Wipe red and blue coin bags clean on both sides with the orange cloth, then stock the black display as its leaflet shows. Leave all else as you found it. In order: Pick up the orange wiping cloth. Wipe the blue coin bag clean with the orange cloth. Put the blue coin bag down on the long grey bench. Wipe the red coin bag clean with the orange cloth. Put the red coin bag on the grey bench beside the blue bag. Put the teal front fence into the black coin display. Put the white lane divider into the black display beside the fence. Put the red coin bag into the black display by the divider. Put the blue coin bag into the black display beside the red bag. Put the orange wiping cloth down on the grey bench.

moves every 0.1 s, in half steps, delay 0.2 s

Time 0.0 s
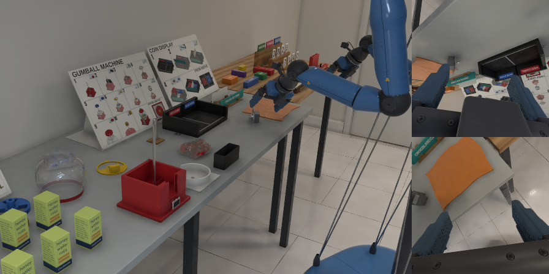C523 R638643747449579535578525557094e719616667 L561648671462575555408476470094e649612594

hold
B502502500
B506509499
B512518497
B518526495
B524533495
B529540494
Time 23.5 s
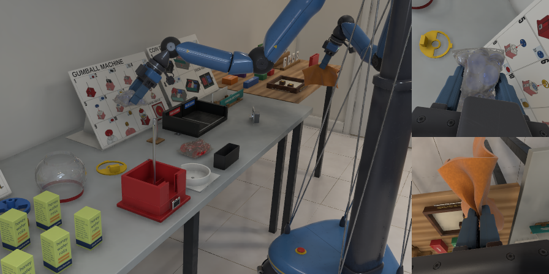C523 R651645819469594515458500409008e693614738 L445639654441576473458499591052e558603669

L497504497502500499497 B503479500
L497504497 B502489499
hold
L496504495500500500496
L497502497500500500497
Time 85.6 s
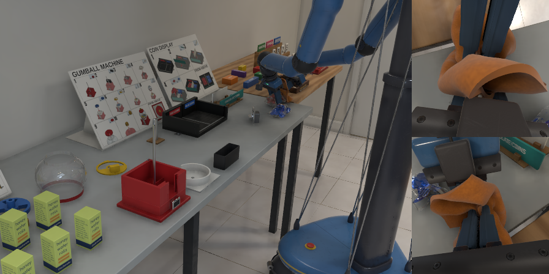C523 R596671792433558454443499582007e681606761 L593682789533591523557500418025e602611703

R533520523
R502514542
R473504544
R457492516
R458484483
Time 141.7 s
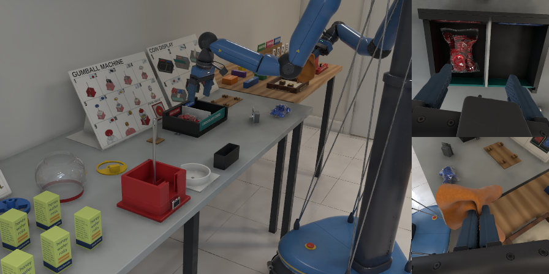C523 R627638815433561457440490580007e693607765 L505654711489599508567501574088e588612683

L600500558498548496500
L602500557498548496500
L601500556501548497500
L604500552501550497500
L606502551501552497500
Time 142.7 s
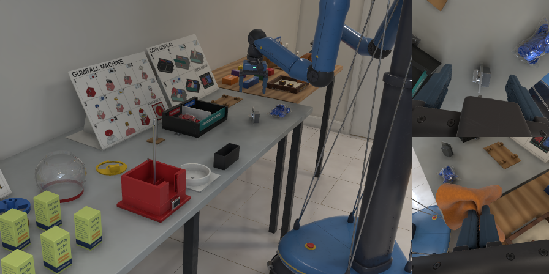C523 R627638815433561457440490580007e693607765 L563655740501599512599500488088e614616674

L593518522507544497500
L569514515506532498500
L543508510503518497500
L519504505503508497500
hold
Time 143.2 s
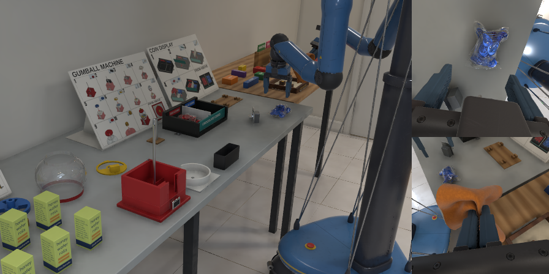C523 R627638815433561457440490580007e693607765 L587659746508599514587500451088e617615667

hold
L500498500500500500500
L501502502
L502510504
L504520505
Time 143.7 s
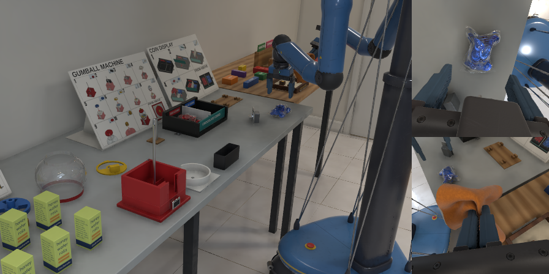C523 R627638815433561457440490580007e693607765 L588660746509598515586500449088e617615666

L506534510
L511546515
L511550515
L507548512
L506542508
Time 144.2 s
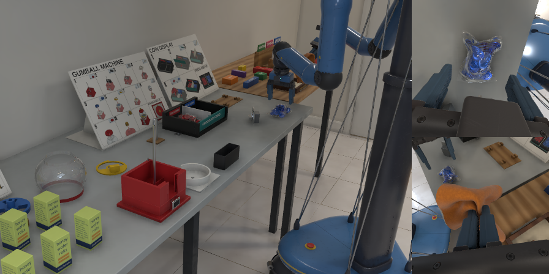C523 R627638815433561457441490580007e693607765 L590670749509599515586500449088e616615667

L504538505
L502534506
L502530506
L503520503
L503512501
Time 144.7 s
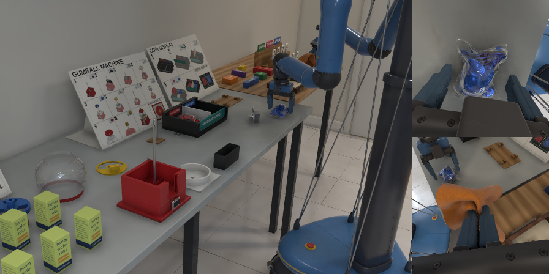C523 R627638815433561457441490580007e693607765 L591681751509598515586500449088e616616669

hold
L500502500
hold
hold
L500498500500500500497
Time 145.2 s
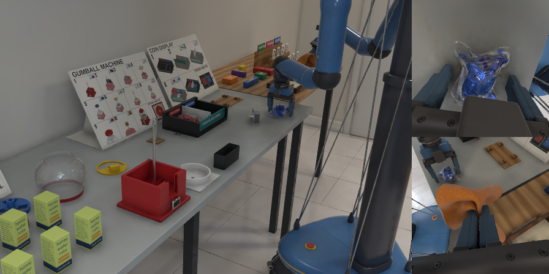C523 R627638815433561457440490580007e693607765 L592682751509598515586500449088e615616669

L500498500500500500496
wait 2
L500500500500500500497
hold
L500500500500500500497
hold
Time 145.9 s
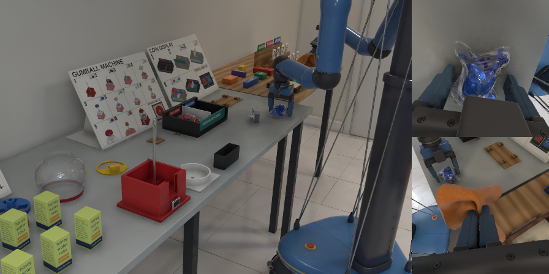C523 R627638815433561457441490580007e693607765 L592682752509598515586500449080e615616669

L499498498500500500497
hold
L502500499500500500497
hold
L500500500500500500497
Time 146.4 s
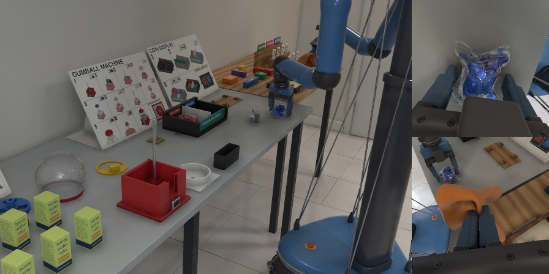C523 R627638815433561457440490580007e693607765 L591682751509598515586500449071e615616669

hold
L500500500500500500497
hold
L500498500500500500497
hold
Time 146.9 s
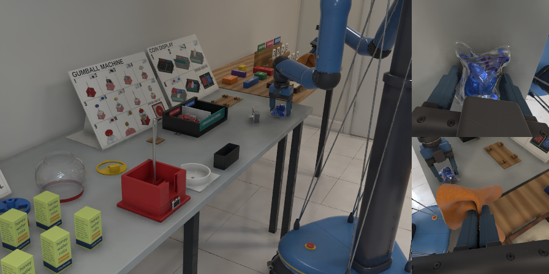C523 R627638815433561457440490580007e693607765 L591683752509598515586500449066e615616669

L500500500500500500497
hold
L502498499500500500497
hold
L500500500500500500497
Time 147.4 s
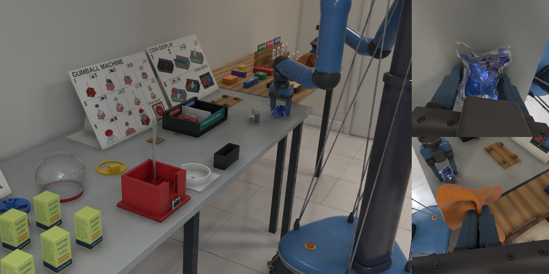C523 R627638815433561457440490580007e693607765 L592682752509598515586500449057e615616669

hold
L500500500500500500497
hold
L499498498500500500497
hold
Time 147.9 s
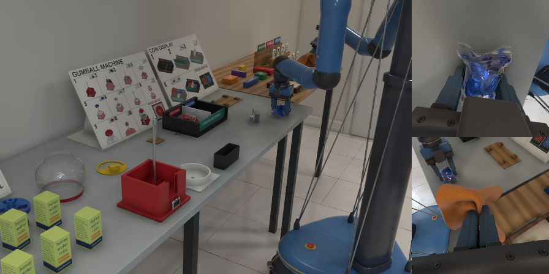C523 R627638815433561457441490580007e693607765 L592683752509598515586500449051e615616669

L500500500500500500497
hold
L500498500500500500497
hold
L500500500500500500497
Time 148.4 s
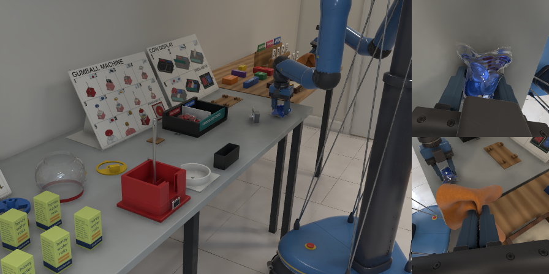C523 R627638815433561457440490580007e693607765 L591682751509598515586500449044e615616669

hold
hold
L502496499500500500497
L500492500
L500482500
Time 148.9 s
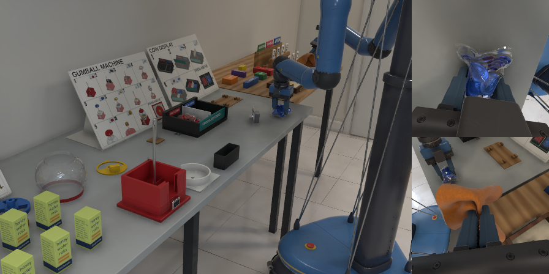C523 R627638815433561457441490580007e693607765 L592682751509598515586500449039e615616669

L500470500
L499458498
L499448498500500500497
L499442498500500500496
L499442498
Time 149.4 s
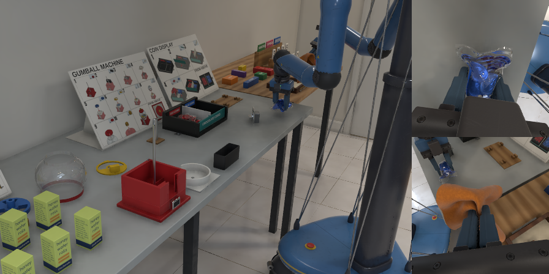C523 R627638815433561457440490580007e693607765 L591673751509598515586500449037e616616668

L499454498
L500470500
L502484499
hold
hold
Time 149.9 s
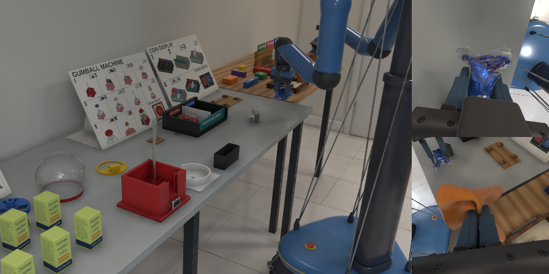C523 R627638815433561457441490580007e693607765 L591662751509598515586500449036e615616669

L500500500
hold
L494496500500498500500
L480492499500490500500
L462484498498480501500
L440476497496468502500
L422472494494458502500
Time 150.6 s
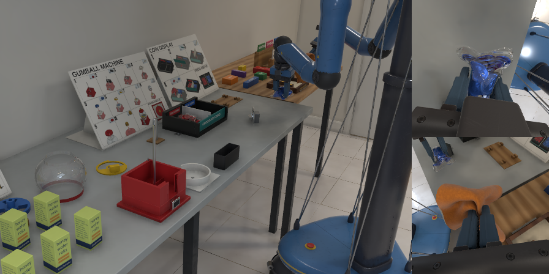C523 R627638815433561457441490580007e693607765 L588661751508599515589500454036e615616670

L409472490494454502500
L404478483495450504500
L403482480497448503500
L404486477497448503500
L402490473499448503500
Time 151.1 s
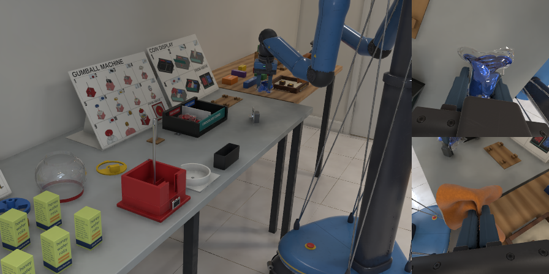C523 R627638815433561457441490580007e693607765 L565655748500599513600501495036e610616679

L403494471499448503500
L405498468499450503500
L406500465502450504500
L407502465503452503500
L409504462503452503500
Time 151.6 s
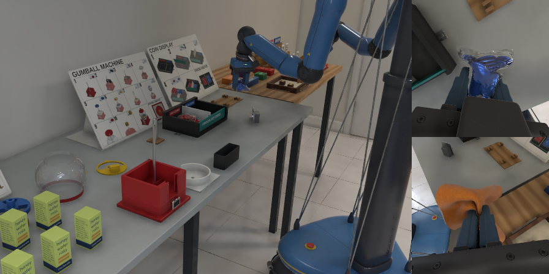C523 R627638815433561457441490580007e693607765 L538653741493599510590502543036e600614685

L410510460503452503500
L416516459503456503500
L424522462503458503500
L437524468503466503500
L458518476503476501500
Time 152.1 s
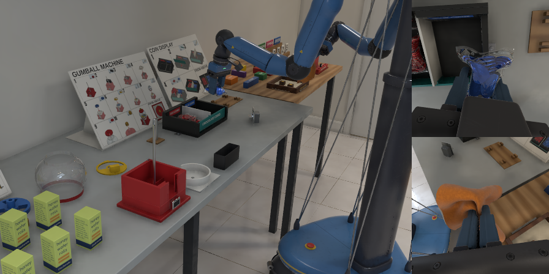C523 R627638815433561457441490580007e693607765 L513656730487599509562501578036e589612687

L477510486501486502500
hold
L500500500
hold
hold
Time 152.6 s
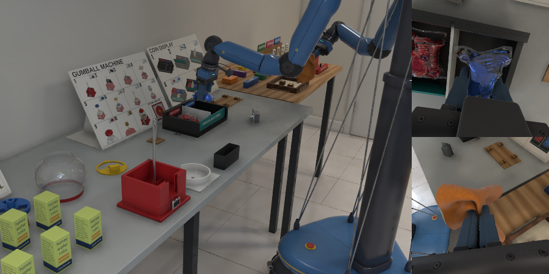C523 R627638815433561457440490580007e693607765 L505660725485598508549500587036e586611687

hold
hold
L502506499
L502516499
L501532497
L499544498
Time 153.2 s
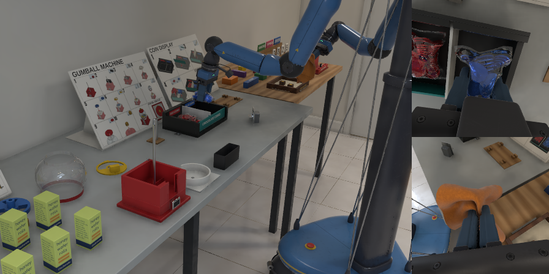C523 R627638815433561457440490580007e693607765 L505662726485598508549500587036e586611687

L500552500
L500550500
L502542499
L502532499
L500520500
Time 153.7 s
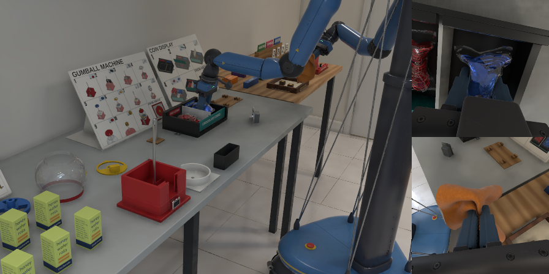C523 R627638815433561457441490580007e693607765 L505676725485599508549500587036e586611687

L500510500
hold
L500500500
hold
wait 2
L500500500500500500538
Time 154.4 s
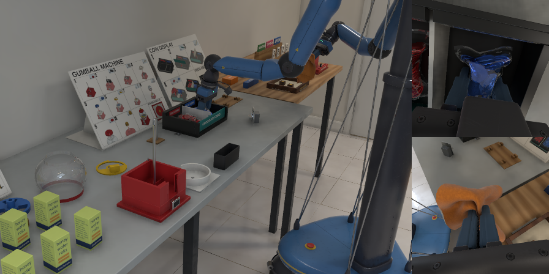C523 R627638815433561457440490580007e693607765 L505679725485598508549500587036e586611687

hold
hold
hold
hold
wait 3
L500496500
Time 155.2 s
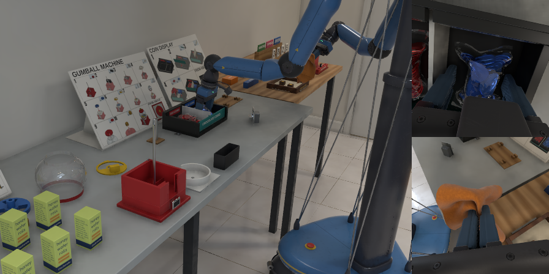C523 R627638815433561457440490580007e693607765 L505679725485598508549500587074e586611687

L502486499
L501474497
L501458497502500499500
L502440499
L504426498
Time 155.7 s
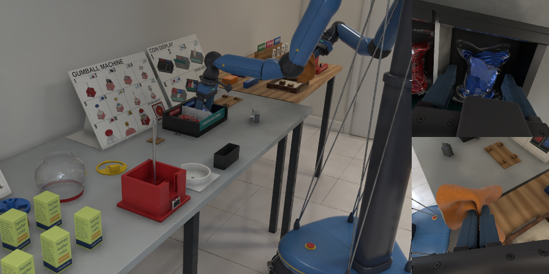C523 R627638815433561457440490580007e693607765 L505673725485598509549500587074e586611687

L509422507499502498500
L521426526498510496500
L535436548498518496500
L552452574498526496500
L568464591498534494500
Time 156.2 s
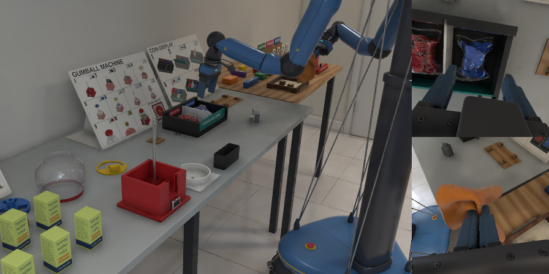C523 R627638815433561457440490580007e693607765 L510653731487599510555499583074e587611689

L574468595498536496500
L573468593499536498500
L574468590501534497500
L566472576501530497500
L546480554501522497500
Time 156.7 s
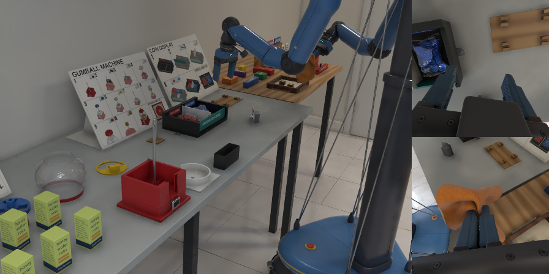C523 R627638815433561457440490580007e693607765 L530644756493599511579499561074e589610697

L528486532502514499500
L512494512502506499500
hold
L500500500
hold
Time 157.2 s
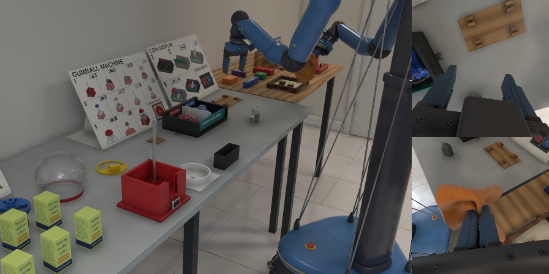C523 R627638815433561457440490580007e693607765 L537641764495599513586498551074e590609700

R497498497504496500500
R485494491512490504500
R470490480524478505500
R449486465542464507500
R433482454554454510500
